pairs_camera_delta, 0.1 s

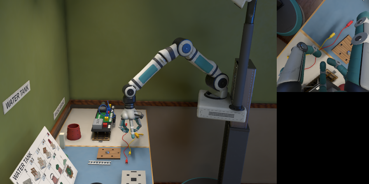R -50 239 1720, 2 97 22, -99 -1 14, 23, tips 0 -20 133, 112 -37 129, 11 16 132, -11 16 133, -113 -36 129. Base. Camera 902, 3 -94 -33

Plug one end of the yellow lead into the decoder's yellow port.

position x=+7 y=+36 z=-28 rotation rx=+5.3 ry=-6.8 rz=+0.2 grip=+1 thumb thumb_x=+0 thumb_y=+0 thumb_z=+0 index index_x=+0 index_y=+0 index_z=+0 middle middle_x=+0 middle_y=+0 middle_z=+0 ring ring_x=+0 ring_y=+0 ring_z=+0 little little_x=+0 little_y=+0 little_z=+0
